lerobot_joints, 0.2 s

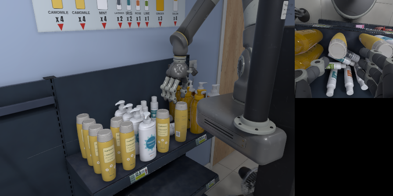R joints 34 22 41 127 -33 41 -95, 485 31 256, 4 4 -100, -30 95 2, 71, tips 0 -48 176, 30 46 178, 0 46 178, -30 46 178. Torso joints 891. Base. Camera -368 568 601, 86 -38 -33, -41 -91 -3
{"j1.pos": 34.1, "j2.pos": 22.1, "j3.pos": 41.4, "j4.pos": 127.1, "j5.pos": -32.7, "j6.pos": 40.9, "j7.pos": -95.3, "grip.pos": 47, "thumb_x.pos": 0.0, "thumb_y.pos": -48.4, "thumb_z.pos": 175.9, "index_x.pos": 30.3, "index_y.pos": 45.9, "index_z.pos": 177.7, "middle_x.pos": 0.0, "middle_y.pos": 46.0, "middle_z.pos": 177.8, "ring_x.pos": -30.3, "ring_y.pos": 46.2, "ring_z.pos": 177.9, "t1.pos": 891.2, "forward.pos": 0.0, "left.pos": 0.0, "turn_left.pos": 0.0}

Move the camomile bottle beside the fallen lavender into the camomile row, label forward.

{"j1.pos": 34.2, "j2.pos": 22.3, "j3.pos": 40.5, "j4.pos": 127.0, "j5.pos": -33.6, "j6.pos": 42.4, "j7.pos": -95.8, "grip.pos": 47, "thumb_x.pos": 0.0, "thumb_y.pos": -48.9, "thumb_z.pos": 176.0, "index_x.pos": 30.3, "index_y.pos": 45.9, "index_z.pos": 177.9, "middle_x.pos": 0.0, "middle_y.pos": 46.0, "middle_z.pos": 178.0, "ring_x.pos": -30.3, "ring_y.pos": 46.3, "ring_z.pos": 178.0, "t1.pos": 891.2, "forward.pos": 0.0, "left.pos": 0.0, "turn_left.pos": 0.0}
